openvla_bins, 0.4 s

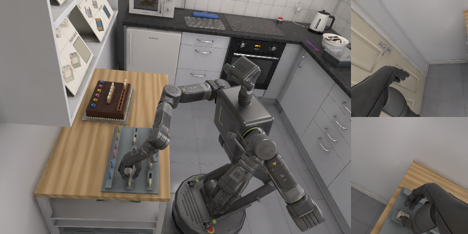R -197 257 1101, -15 87 46, -99 -10 -13, 20, tips 15 29 124, 24 64 125, 7 64 125, -10 40 66, -22 39 59. L 158 267 871, -13 75 65, 74 -36 56, 96, tips 15 12 123, 21 -106 124, 4 -106 125, -13 -107 122, -28 -104 102. Base. Camera 999, 12 -76 -64

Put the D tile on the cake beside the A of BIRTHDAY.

127 132 132 128 128 128 54 128 128 128 128 128 128 128 128 128 128 128 128 128 128 128 128 128 128 128 128 128 255 128 128 128 128 128 128 128 128 128 128 128 128 128 128 128 128 128 128
